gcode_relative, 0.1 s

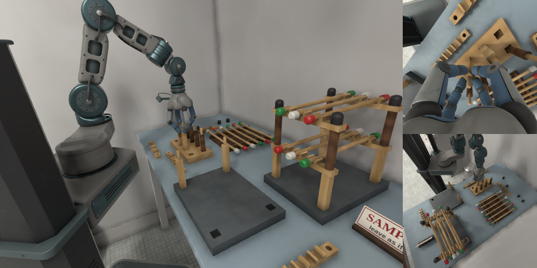R 401 -203 131, 0 0 -100, 58 -82 0, 21, tips 0 -20 157, 18 0 157, 0 20 157, -20 0 157. Base. Camera -411 -436 431, 91 17 -37, 15 -98 -10

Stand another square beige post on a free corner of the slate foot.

G91 G1 X-0.1 Y0.1 Z4.8 A0.0 B0.0 C0.0 S14.5
M100 (ring) 1.0 0.0 0.1
